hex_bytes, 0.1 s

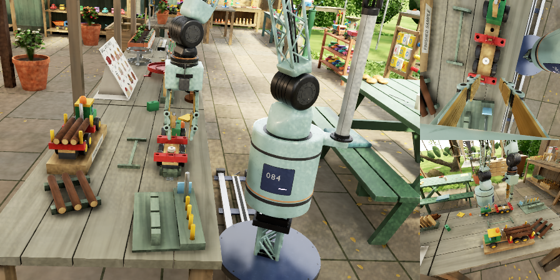R -64 510 1227, -1 100 3, 99 1 11, 60. Base. Camera 667, 3 40 92, 100 -7 0

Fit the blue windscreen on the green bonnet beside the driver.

6D280A83E7F88067E9A92800800800
